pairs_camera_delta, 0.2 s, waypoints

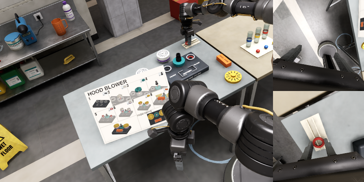R 361 -344 1732, 19 68 71, 28 66 -70, 38. L 157 208 856, 19 67 71, 22 -74 64, 110. Base. Camera 1100, -19 -67 -71

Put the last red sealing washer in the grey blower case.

R: position x=-3 y=-5 z=-7 rotation rx=-0.2 ry=-0.7 rz=-0.7 grip=-6 | L: position x=+0 y=+0 z=+0 | base forward=+0 left=+0 turn_left=+0.0
